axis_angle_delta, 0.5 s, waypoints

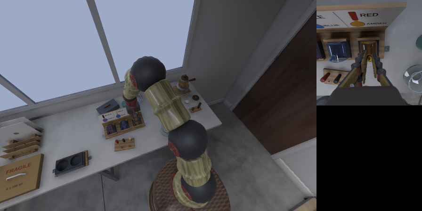R 591 109 939, -1 -1 -100, -5 -100 1, 14. Base. Camera 47 163 1807, 55 -25 -80, -41 -91 0

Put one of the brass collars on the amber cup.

position: 0.0 0.0 0.0; gripper: 2.6
base: 0.0 0.0 0.0
